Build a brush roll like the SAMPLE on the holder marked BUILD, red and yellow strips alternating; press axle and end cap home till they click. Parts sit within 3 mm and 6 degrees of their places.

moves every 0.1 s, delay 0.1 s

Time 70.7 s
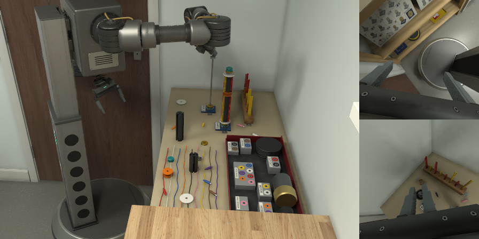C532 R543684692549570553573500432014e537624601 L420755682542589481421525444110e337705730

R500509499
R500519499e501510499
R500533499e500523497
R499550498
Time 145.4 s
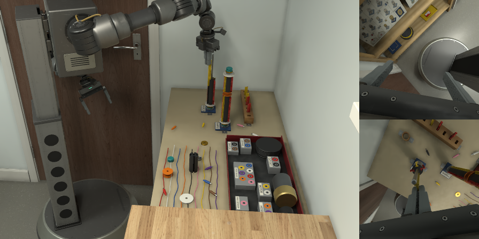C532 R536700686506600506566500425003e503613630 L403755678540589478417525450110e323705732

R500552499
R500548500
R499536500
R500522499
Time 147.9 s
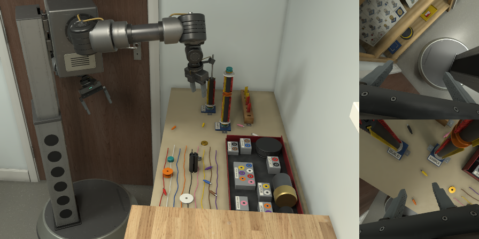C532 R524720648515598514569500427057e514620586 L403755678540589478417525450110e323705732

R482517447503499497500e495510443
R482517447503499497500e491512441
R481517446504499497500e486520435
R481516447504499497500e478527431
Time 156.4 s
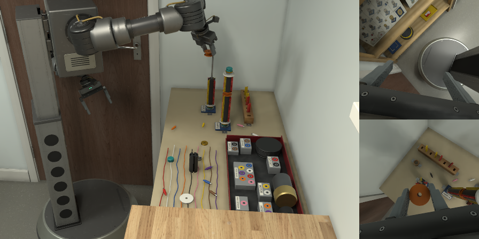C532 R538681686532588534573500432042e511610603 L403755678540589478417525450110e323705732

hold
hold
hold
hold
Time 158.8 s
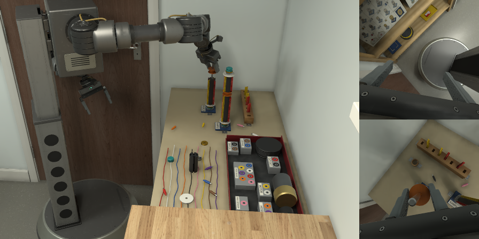C532 R544710692532589534573500432042e511629611 L403755678540589478417525450110e323705732

R500517500
R500506500
hold
hold
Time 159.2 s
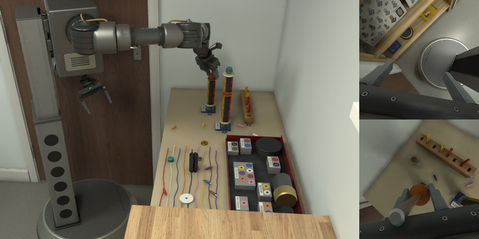C532 R544714692532588534573500432042e511632612 L403755678540589478417525450110e323705732

hold
R500501500500500500513
hold
hold
R500500500
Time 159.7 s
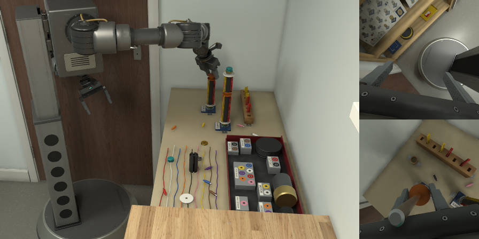C532 R544715692532588534573500432055e511632612 L403755678540589478417525450110e323705732

R495494495
R487485486
R483481475501500500495
R483487465501500499500
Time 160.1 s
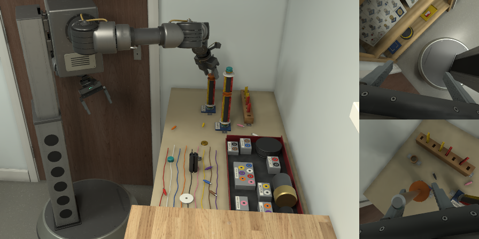C532 R541711689532588534573500432055e512629605 L403755679540589478417525450110e323705732

R486497457502500499500
R489505451502500498500
R491510447503500498500
R491512445503500497500e497509439
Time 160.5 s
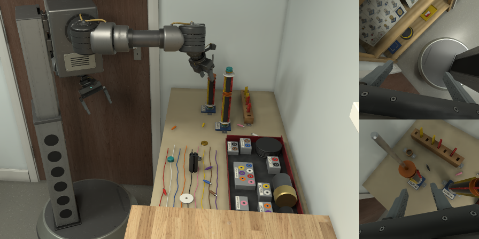C532 R535710672535586537573500432050e514630585 L403755678540589478417525450110e323705732

R491512445503500497500e493509439
R491511445503500497500e488509439
R492511446503500498500
R492512445503500498500
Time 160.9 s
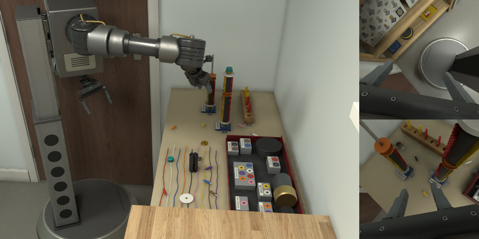C532 R532715650538583540573500432050e510634560 L403755678540589478417525450110e323705732

R492512445503500497500
R491512445503500497500
R491511446503500497500
R491511446503500497500
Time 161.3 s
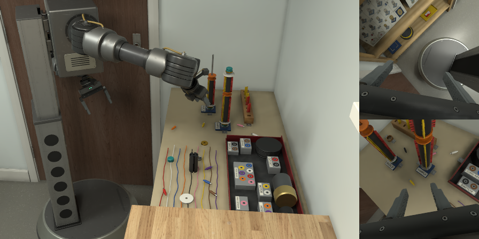C532 R529720628541580544573500432050e497639535 L403755678540589478417525450110e323705732

R491511446503500497500e458502448
R491511446503500497500
R492510446504500497500
R491511445504500497500
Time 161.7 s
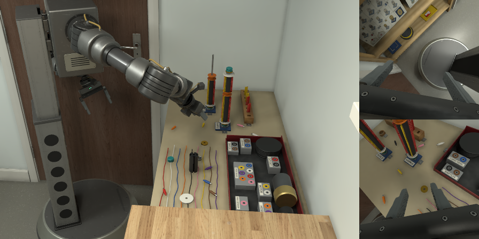C532 R526723609544577546573499432050e485640521 L403755678540589478417525450110e323705732

R491511445503500497500
R491511446503500497500
R492511447503500497500
R492512449503500497500
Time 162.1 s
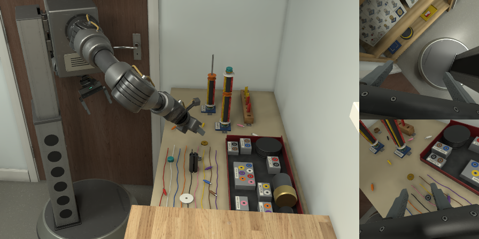C532 R522728587547573550573500432050e468638507 L403755678540589478417525450110e323705732

R493516457502500498500
R496521473502500499500
R499520488
R500512497
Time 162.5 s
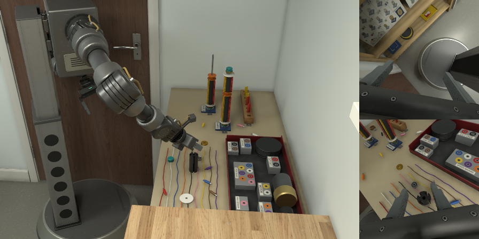C532 R520735570549569553573500432050e461637503 L403755678540589478417525450110e323705732

R500503500
hold
hold
R500515500
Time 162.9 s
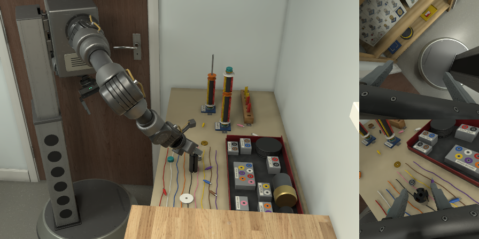C532 R520737569549569553573500432050e461638503 L403755678540589478417525450110e323705732

R500529501
R500527501
R500514500
R499504499
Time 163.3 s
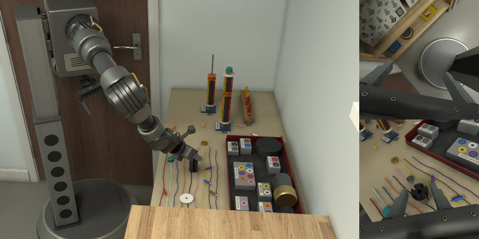C532 R520745569549570553573500432050e466643507 L403755678540589478417525450110e323705732

hold
hold
R501500501500500500477
hold
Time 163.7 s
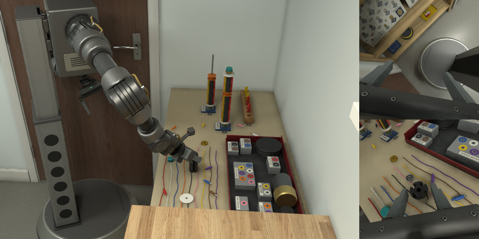C532 R519746569549570553573500432050e466643507 L403755678540589478417525450110e323705732

hold
hold
R499497500
R500482500
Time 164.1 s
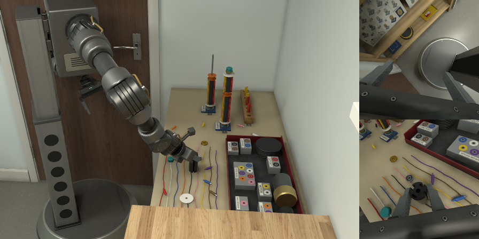C532 R519746569549570553573500432035e466643507 L403755678540589478417525450110e323705732

R500469500
R500473500
R499487500
hold
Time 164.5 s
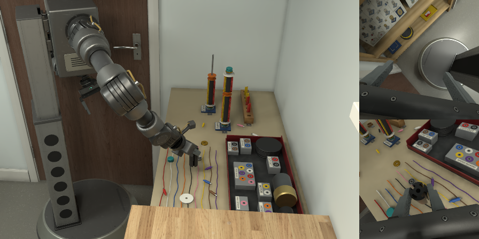C532 R519737569549570553573500432035e461638503 L403755678540589478417525450110e323705732

hold
hold
hold
R502488519500497500500
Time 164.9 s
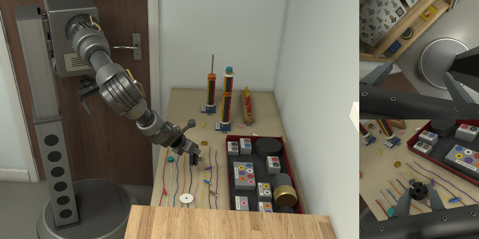C532 R520737569549569553573500432035e461638503 L403755678540589478417525450110e323705732

R506477537500494500500
R509469549500493500500
R509470548500493500500e518497509
R508469549500492500500
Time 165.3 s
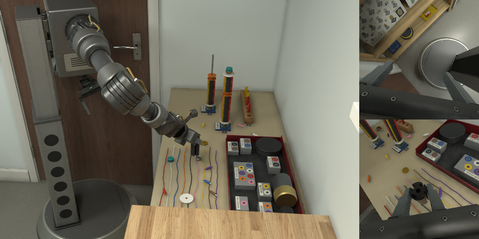C532 R522728583545570556578500437035e465637506 L403755678540589478417525450110e323705732

R508470548500492500500
R507471547500492500500
R508470547500493500500
R508469548500493500500
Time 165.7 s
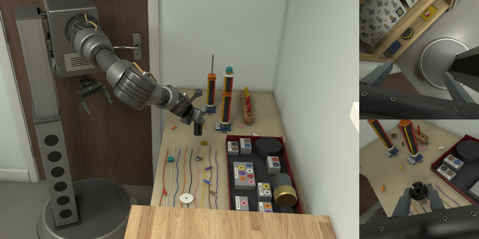C532 R525716602539569560584500446035e475636512 L403755678540589478417525450110e323705732

R508469548500493500500
R508469548500492500500
R508470548500492500500
R508471548500493500500e532488532
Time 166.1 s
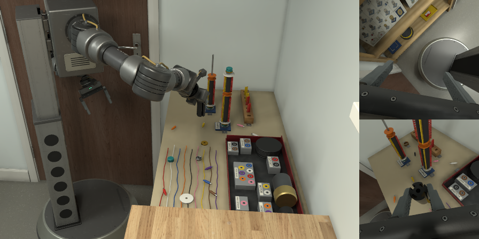C532 R528704621532570564589500455035e487634522 L403755678540589478417525450110e323705732

R508470547500493500500e531484535
R508470547500493500500e529483536
R507470547500493500500e527483539
R507470547500493500500
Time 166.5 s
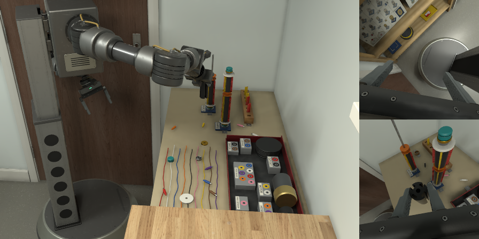C532 R531693640526570567593500464035e499628537 L403755678540589478417525450110e323706732

R508469548500493499500
R508470547500493499500
R507470547500493500500
R507471545500492500500
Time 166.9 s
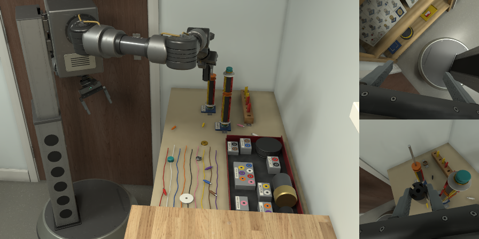C532 R534682657520570569596500472035e506622549 L403755678540589478417525450110e323706731

R507472544501492500500
R508471546501493500500e510481545
R508471549500493500500
R508478552500493499500
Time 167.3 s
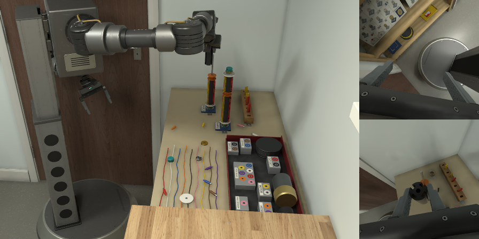C532 R537669677512570571599500483035e511613571 L403755678540589478417525450110e323705732

R508489551500493499500
R506499540
R504504525500498500500
R502506514
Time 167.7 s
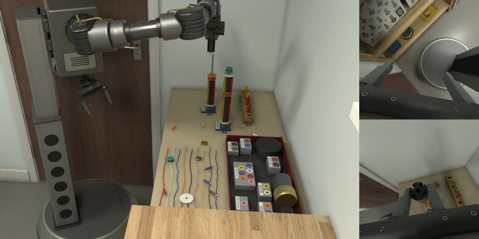C532 R540666696506570571600500491035e513612588 L403755679540589478417525450110e323705732

R501504509
R501503506
R501502504
R500501502
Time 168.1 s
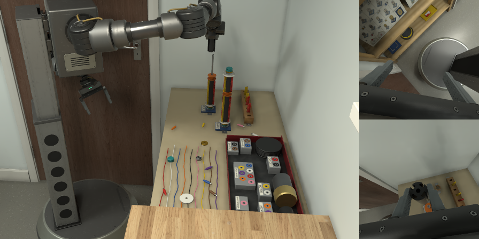C532 R540667699506570571600500492035e513613592 L403755678540589478417525450110e323705732

hold
hold
hold
hold
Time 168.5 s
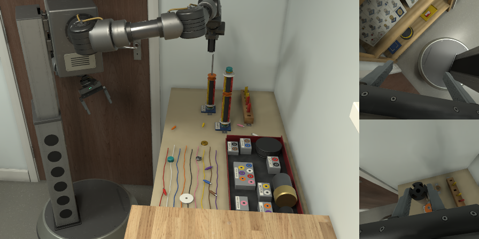C532 R540667700506570571600500492035e513613592 L403755678540589478417525450110e323705732

R504500488
R507501477
R506501477
R503502487
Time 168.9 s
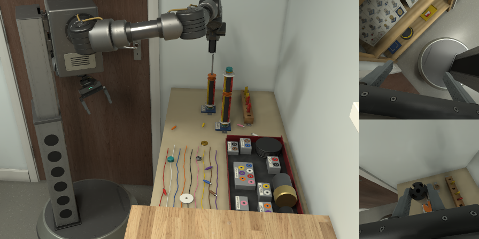C532 R541668696506570571600500492035e513614588 L403755679540589478417525450110e323705732

R500503496
R500505501
R500506501
R500506500
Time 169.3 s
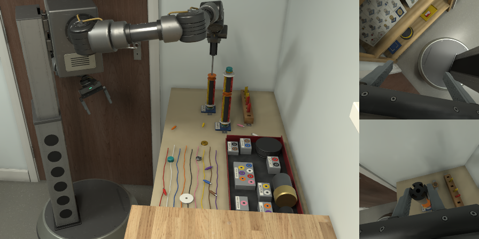C532 R542669693506570571600500492035e513615585 L403755679540589478417525450110e323705732

hold
hold
hold
hold
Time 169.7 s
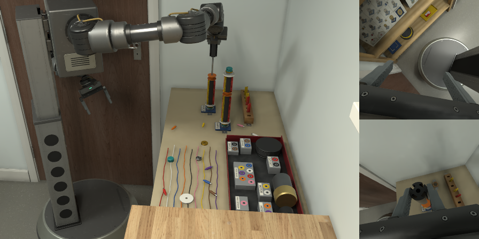C532 R542670692506570571600500492035e513615585 L403755678540589478417525450110e323705732

R500522500
R500544499
R500559499
R501554500
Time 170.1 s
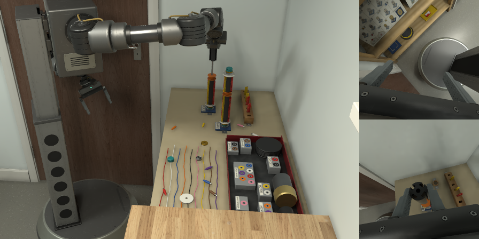C532 R542679692506570571600500492035e514621586 L403755678540589478417525450110e323705732

R500540500
R500523500
R499509500
hold
